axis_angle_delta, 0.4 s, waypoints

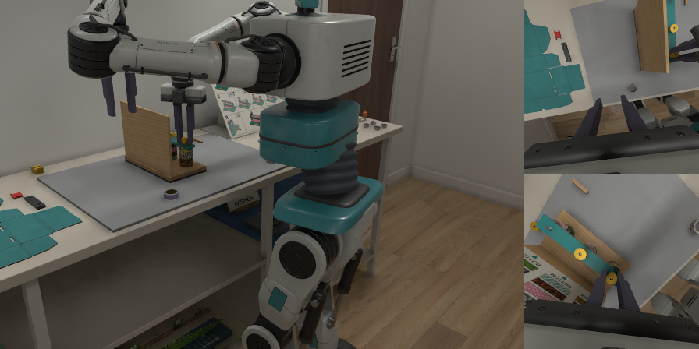R 465 2 917, 1 0 -100, -95 -32 -1, 23. L 441 260 1067, -1 0 -100, -26 -97 0, 44. Base. Camera -456 1039 1359, 49 -79 -38, -85 -53 2

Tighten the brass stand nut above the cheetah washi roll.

right position: -0.1 0.1 0.0; rotation: 0.00 0.03 -1.00 20.1; gripper: 3.8
left rotation: -0.07 -0.11 -0.99 0.2
base: 0.0 0.0 0.0
